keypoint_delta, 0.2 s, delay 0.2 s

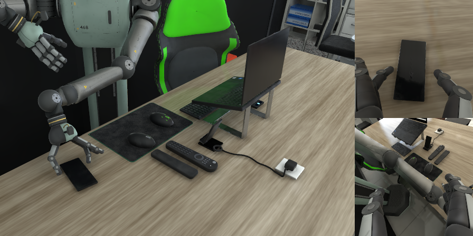R -387 443 1084, 72 66 20, 18 10 -98, 126, tips 0 -75 145, 23 74 147, 0 74 147, -23 74 147. L -316 757 855, 37 81 -45, -78 1 -63, 88, tips 0 54 145, 23 -101 130, 0 -52 147, -23 -101 130. Camera 793, 3 54 84, 100 -6 0

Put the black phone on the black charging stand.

R500500500500501500500500500 L501499501496500497504500502t500500500i500498498m500500500r500498498
